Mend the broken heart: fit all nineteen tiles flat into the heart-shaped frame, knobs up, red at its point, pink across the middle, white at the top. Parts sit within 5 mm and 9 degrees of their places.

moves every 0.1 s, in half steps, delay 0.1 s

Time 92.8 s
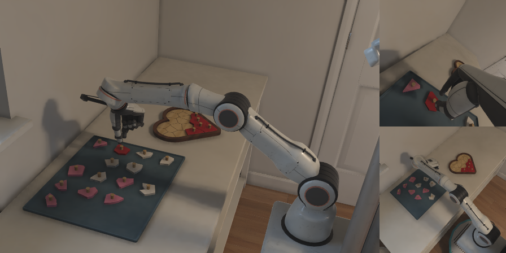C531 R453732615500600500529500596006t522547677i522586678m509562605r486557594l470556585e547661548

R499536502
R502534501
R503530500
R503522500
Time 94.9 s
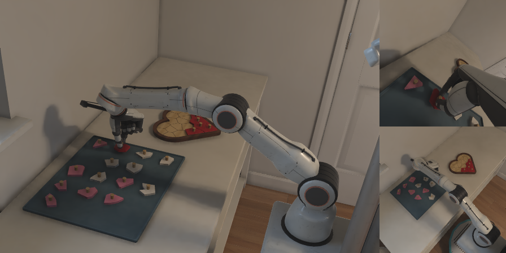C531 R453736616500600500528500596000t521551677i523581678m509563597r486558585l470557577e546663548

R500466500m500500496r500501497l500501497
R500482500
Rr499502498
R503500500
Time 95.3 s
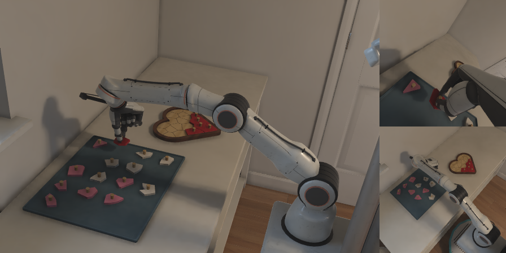C531 R453730616500600500528500596000t521551677i523581678m509563592r486558582l469559574e546662548

hold
hold
R507498503502494501500
R515498510502488501500
R523496519499480502500
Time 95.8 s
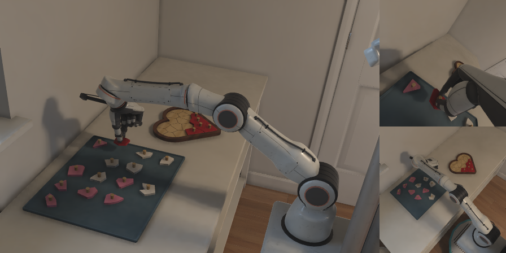C531 R453731616500600500526500596000t521551677i523581678m509563592r485560581l469559574e547661548

R531496525499470502500
R539496529500464500500
R539496529502464501500
R537498530500462503500
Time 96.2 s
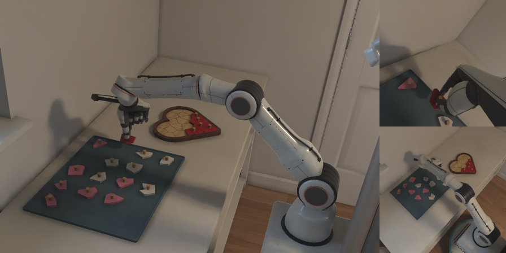C531 R459731621501600500506500600000t521551677i523581678m509563592r485560581l469559574e557649549

R539498531500462503500
R540496530500462503500
R540496530500462503500
R540496533500462503500
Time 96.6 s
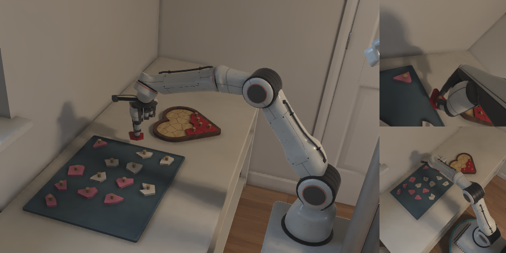C531 R467731628500600500477500597000t521551677i523581678m509563592r485560581l469559574e568639550

R539496531499462502500
R537496530500464500500
R539496531502464501500
R539496531500462503500
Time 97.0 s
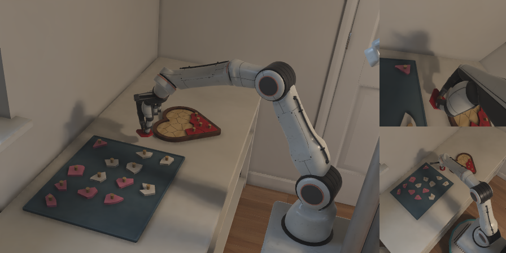C531 R475731634500600499450501587000t521551677i523581678m509563592r485560581l469559574e577635552

R539498531499464502500
R537498530499464502500
R536496529499466502500
R537496527499466502500
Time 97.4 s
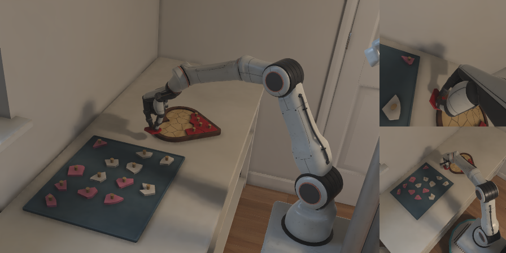C531 R483731641500600499428501569000t521551677i523581678m509563592r485560581l469559574e583633556

R537498527499464502500
R537498530499462502500
R536498529499462502500
R537498530499462502500
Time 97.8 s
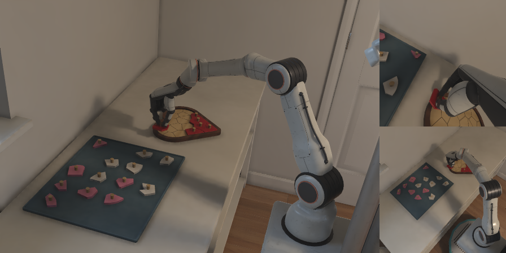C531 R491730648500600500412501547000t521551677i523581678m509563592r485560581l469559574e586635562

R539498531499462502500
R539498529499462502500
R540498530499462502500
R540498530499462502500
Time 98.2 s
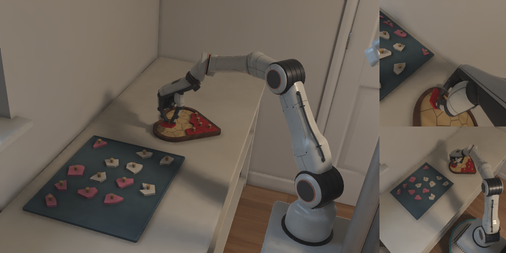C531 R499730655500600500402500520000t521551677i523581678m509563592r485560581l469559574e587639570

R540498530499462502500
R539500529498462499500
R539500529498462499500
R539500529498462499500
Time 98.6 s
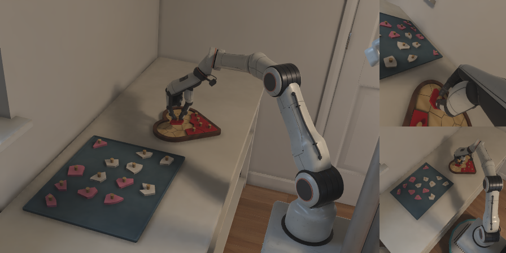C531 R507730662499600499400499490000t521551677i523581678m509563592r485560581l469559574e588647581

R539500529498462499500
R532510524498466499500
R529522518498474499500t502507498i500495499
R520530511500484497500
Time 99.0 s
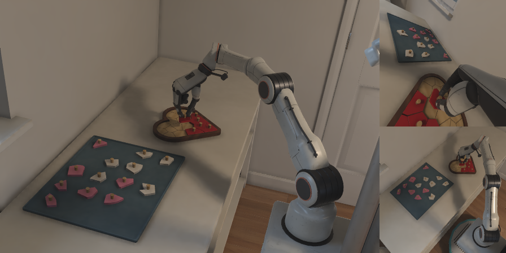C531 R514730668498600499406498466000t521551677i523581678m509563592r485560581l469559574e587661592

R509530505500492497500
R501520498
hold
R501498496
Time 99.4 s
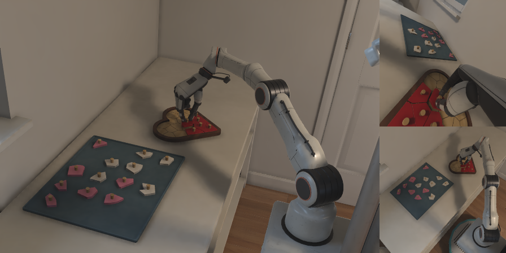C531 R517737670499600499410499456000t523551677i522582678m509563592r485560581l469559574e586667596

hold
hold
R501498498
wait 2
R501498496
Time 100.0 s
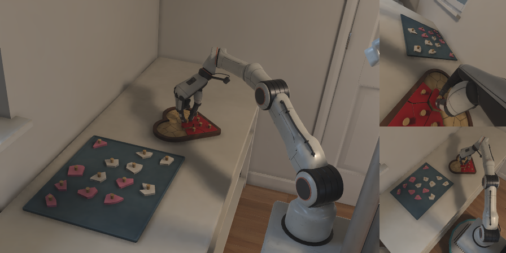C531 R517737670500600499410499456000t523551677i522582678m509563592r485560581l469559574e586667596

Rt500506499i501493498
hold
hold
hold
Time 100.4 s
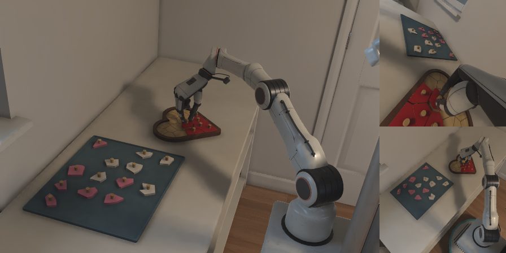C531 R517737670500600499410499456000t522551677i522582678m509563592r485560581l469559574e586667595

hold
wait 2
R500498500500494500500
R502500501500486500500
R502504501
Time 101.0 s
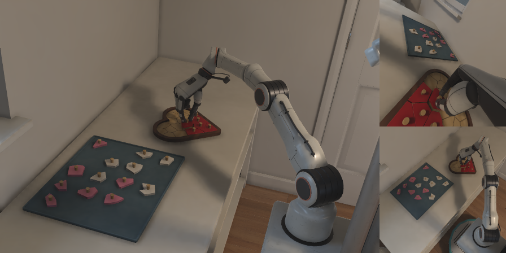C531 R517737670500600499412499453000t522551677i522582678m509563592r485560581l469559574e586668596

R501506498
R501506496
R503508497
R504506498
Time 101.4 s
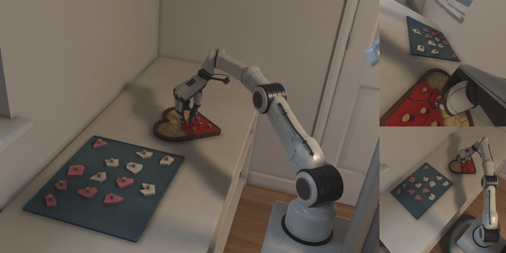C531 R517739670500600498413499451000t522551677i522582678m509563592r485560581l469559574e585672598

R507504498
R507500498
R507498498t499506498
R505498497
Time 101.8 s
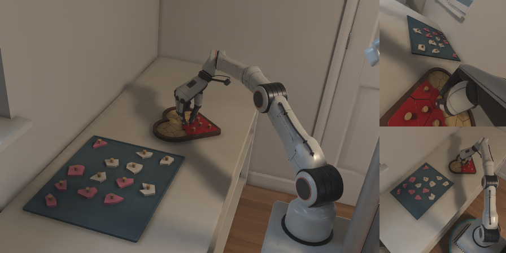C531 R518741670500600498413499451000t522551677i522582678m509563592r485560581l469559574e585671598

hold
hold
hold
R500498497t500503499i500497499
R498496499t500499500i500499500
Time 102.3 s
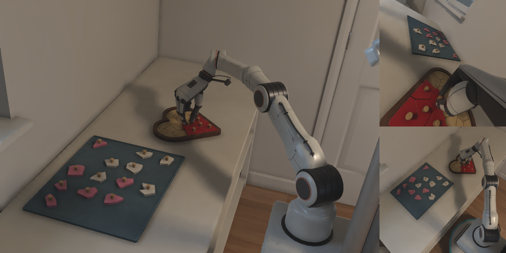C531 R518741670500600498413499451000t521551677i522582678m509563592r485560581l469559574e586671597

Ri500501500
R500492497t500499500i500502500
R501480496t500498500i500502500
R499464494t500497500i499503500
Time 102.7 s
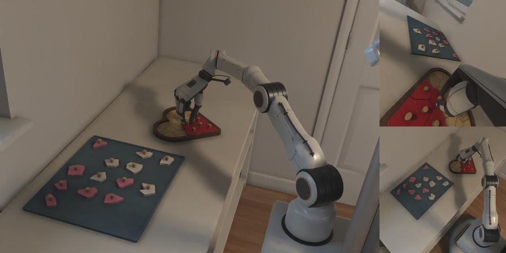C531 R518740670500600498413499451002t521549677i523584679m509563592r485560581l469559574e586671597

R485446483502502501500m500500501r500500501l500500501
R465438467500504500500m500498505r500498506l500499502
R443454446500508500500m500497506r500499506l501496505
R425480431500510500500t500501500m500497506r500499503l501497505
